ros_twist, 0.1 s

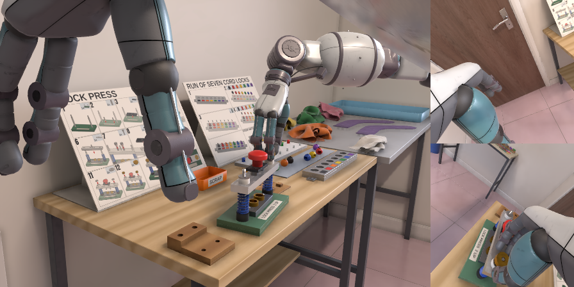R 712 -263 139, 1 0 -100, 6 100 0, 31, tips 22 32 153, 34 84 155, 9 84 155. L 598 428 307, 0 0 -100, -100 0 0, 119, tips 22 14 152, 30 -130 154, 6 -130 154. Base. Camera 396 625 387, 45 -86 -24, -88 -47 2

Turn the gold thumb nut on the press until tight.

right_twist: {linear: {x: 0.004, y: -0.005, z: 0.004}, angular: {x: 0.05, y: -0.03, z: 2.05}}
right_gripper: {position: 0.032}
right_thumb: {thumb_x: 0.000, thumb_y: 0.000, thumb_z: 0.000}
right_index: {index_x: 0.000, index_y: 0.000, index_z: 0.000}
right_middle: {middle_x: 0.000, middle_y: 0.000, middle_z: 0.000}
left_twist: {linear: {x: 0.000, y: 0.000, z: 0.000}, angular: {x: 0.00, y: 0.00, z: 0.00}}
left_gripper: {position: 0.119}
left_thumb: {thumb_x: 0.000, thumb_y: 0.000, thumb_z: 0.000}
left_index: {index_x: 0.000, index_y: 0.000, index_z: 0.000}
left_middle: {middle_x: 0.000, middle_y: 0.000, middle_z: 0.000}
cmd_vel: {linear: {x: 0.000, y: 0.000}, angular: {z: 0.00}}
